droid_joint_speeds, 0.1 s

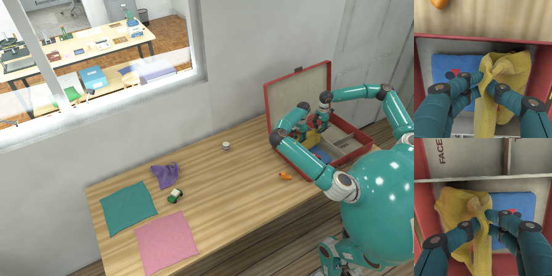R joints 128 57 -88 96 -72 85 65, 513 -97 159, 1 1 -100, -100 -1 -1, 2, tips 0 -10 145, 12 10 146, -12 9 146. L joints 129 51 -88 94 -72 85 69, 509 64 154, 0 0 -100, 100 1 0, 0, tips 0 11 144, 12 -6 146, -12 -6 146. Torso joints 395. Base. Camera -383 1017 1334, 68 -29 -67, -46 -88 -9

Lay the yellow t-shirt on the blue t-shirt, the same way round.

[-0.06, 0.08, -0.02, 0.30, -0.08, -0.12, 0.20, 1.00, 0.000, 0.000, 0.000, 0.000, 0.000, 0.000, 0.000, 0.000, 0.000, -0.06, 0.04, -0.02, 0.28, -0.08, -0.12, 0.22, 1.00, 0.000, 0.000, 0.000, 0.000, 0.000, 0.000, 0.000, 0.000, 0.000, 0.000, 0.000, 0.000, 0.00]
